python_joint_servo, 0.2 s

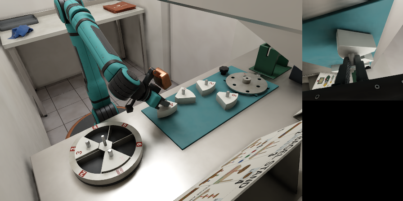R joints 7 -15 126 48 77 -106, 490 107 65, 7 72 -69, -99 10 0, 13. Camera 982 -316 583, -64 46 -61, 63 77 -7
arm.servo_j([0.127, -0.270, 2.198, 0.831, 1.343, -1.847])
arm.gripper.move(0.013)

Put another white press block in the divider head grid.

arm.servo_j([0.152, -0.321, 2.165, 0.830, 1.340, -1.727])
arm.gripper.move(0.000)
